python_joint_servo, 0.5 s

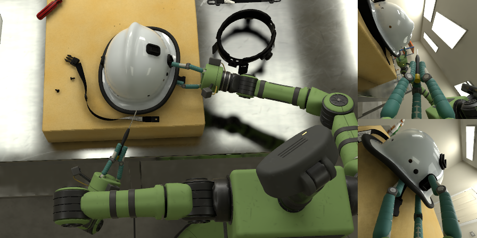R joints 66 6 -95 70 -136 -18 -64, 531 239 1068, 26 97 3, 2 -4 100, 56. L joints 7 94 -92 103 61 105 -75, 279 407 1076, 81 -42 40, -17 48 86, 10. Torso joints 811. Camera -249 333 2586, 38 -6 -92, -5 -100 4
right.servo_j([1.149, 0.105, -1.660, 1.214, -2.366, -0.323, -1.124])
right.gripper.move(0.056)
left.servo_j([0.115, 1.647, -1.601, 1.793, 1.065, 1.837, -1.313])
left.gripper.move(0.010)
torso.move(0.811)

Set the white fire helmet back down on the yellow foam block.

right.servo_j([1.358, 0.129, -1.832, 1.368, -2.280, 0.029, -0.998])
right.gripper.move(0.054)
left.servo_j([0.115, 1.647, -1.601, 1.791, 1.066, 1.838, -1.311])
left.gripper.move(0.000)
